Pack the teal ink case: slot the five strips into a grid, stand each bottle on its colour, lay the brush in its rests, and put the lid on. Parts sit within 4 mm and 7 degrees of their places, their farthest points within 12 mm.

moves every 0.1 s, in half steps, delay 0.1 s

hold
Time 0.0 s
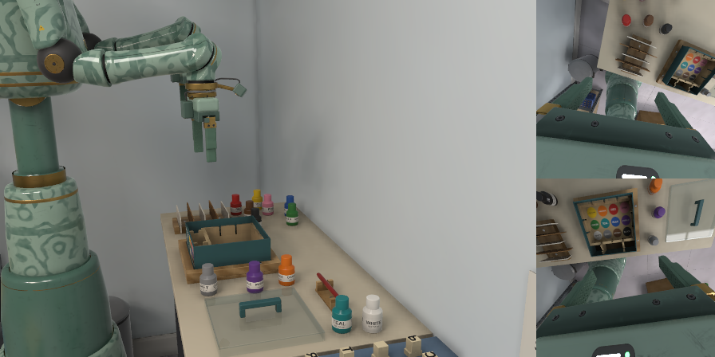C514 R462555529499600500535500406110e390501524 L441540617500600499535499406110e370494627

hold
Le502498519
hold
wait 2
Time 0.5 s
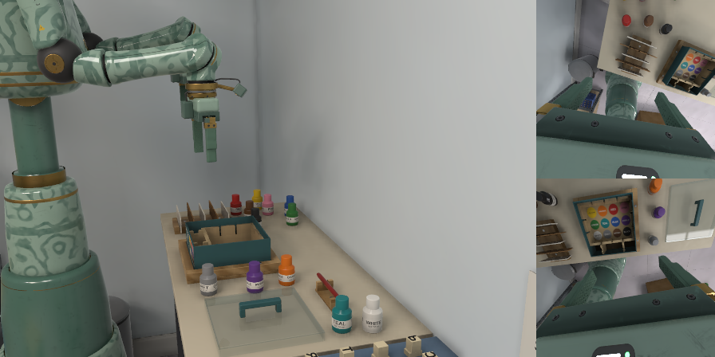C514 R462555529499600500535500406110e390501524 L441540617500600499535499406110e370494629

hold
hold
Re501502484
hold
Re502502486
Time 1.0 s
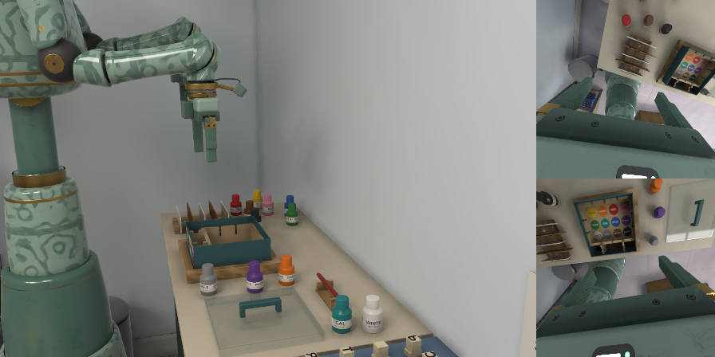C514 R462555528499600500535500406110e390501522 L441540617500600499535499406110e370494629

hold
hold
R498498501
B501496499
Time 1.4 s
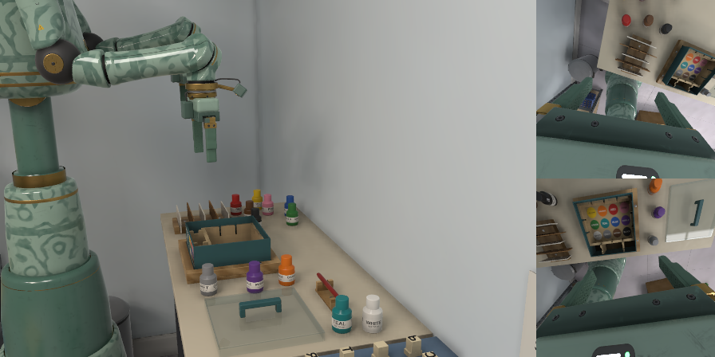C514 R462555528499600500535500406110e391501520 L441540617500600499535499406110e370494629

B504487496
B508475493
B511464489
B513456487
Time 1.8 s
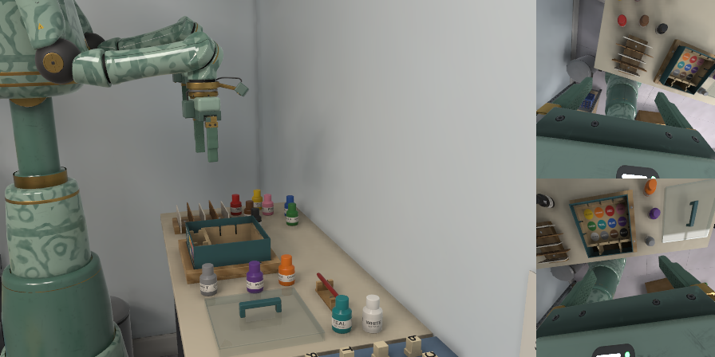C514 R465555522499600499534500406110e396501512 L446540610501600499534498406110e377494620

B514450485
B515447485
B515448485
B515451486
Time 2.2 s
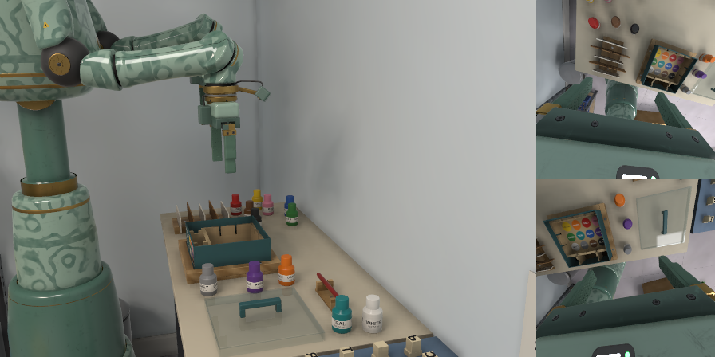C514 R477555497499600500529500404110e407501490 L462540586500600499529499404110e394494600

B513457487
B510465490
B507475493
B504488496
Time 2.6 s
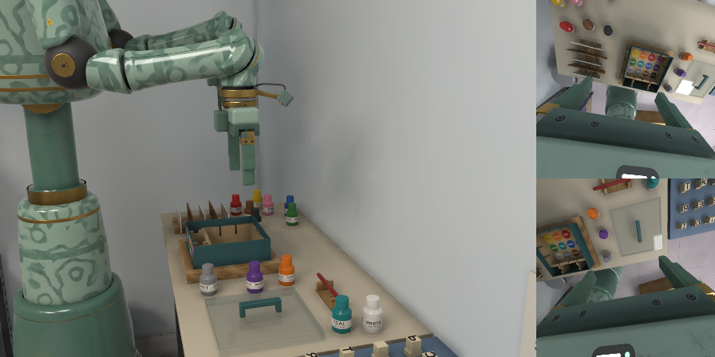C514 R486556476499600500526501403110e414501476 L475540566500600500526500403110e404494585

hold
hold
hold
hold
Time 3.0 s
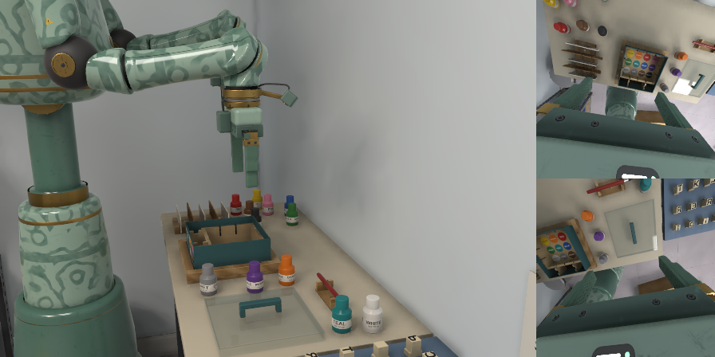C514 R486555476499600500525500403110e415501475 L475540566500600499525499403110e405494585

hold
hold
hold
hold
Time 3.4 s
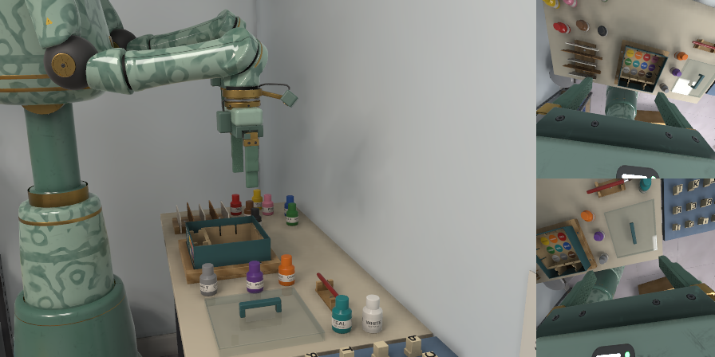C514 R486555475499600500525500403110e415501475 L475540565500600499525499403110e405494585

L498498501
hold
R499504498 L500504497
R500512500e500512500 L500514500e500512500
